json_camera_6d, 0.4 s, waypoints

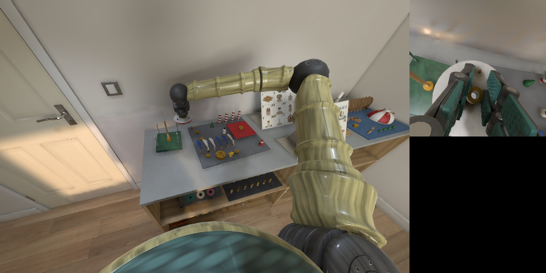R -134 -144 818, -11 18 98, 98 -14 13, 21. Base. Head -21 42. Camera 1487, 0 -74 -68
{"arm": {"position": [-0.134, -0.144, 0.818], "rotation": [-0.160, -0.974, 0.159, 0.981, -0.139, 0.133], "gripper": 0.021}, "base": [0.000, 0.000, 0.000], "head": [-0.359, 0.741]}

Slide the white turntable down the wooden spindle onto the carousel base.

{"arm": {"position": [-0.174, -0.148, 0.822], "rotation": [-0.148, -0.977, 0.151, 0.983, -0.128, 0.132], "gripper": 0.012}, "base": [0.000, 0.000, 0.000], "head": [-0.359, 0.741]}
